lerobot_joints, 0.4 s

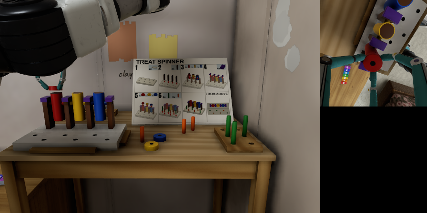R joints 121 27 -100 103 -60 90 73, 408 -6 176, -15 -1 -99, -99 0 15, 37, tips 0 -27 198, 20 12 198, -22 12 198. Torso joints 280. Camera -298 -439 287, 97 9 -24, 9 -100 -1
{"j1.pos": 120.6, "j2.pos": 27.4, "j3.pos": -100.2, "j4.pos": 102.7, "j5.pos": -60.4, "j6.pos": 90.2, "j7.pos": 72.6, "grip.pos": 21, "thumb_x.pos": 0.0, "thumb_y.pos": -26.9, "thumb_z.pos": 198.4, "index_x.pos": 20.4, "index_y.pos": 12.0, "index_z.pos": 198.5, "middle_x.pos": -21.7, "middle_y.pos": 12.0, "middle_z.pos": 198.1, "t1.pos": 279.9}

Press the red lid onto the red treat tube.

{"j1.pos": 120.0, "j2.pos": 27.6, "j3.pos": -100.5, "j4.pos": 103.3, "j5.pos": -61.1, "j6.pos": 89.5, "j7.pos": 72.9, "grip.pos": 13, "thumb_x.pos": 0.0, "thumb_y.pos": -9.0, "thumb_z.pos": 193.9, "index_x.pos": -5.3, "index_y.pos": -3.4, "index_z.pos": 187.7, "middle_x.pos": 3.6, "middle_y.pos": -1.9, "middle_z.pos": 188.3, "t1.pos": 279.9}
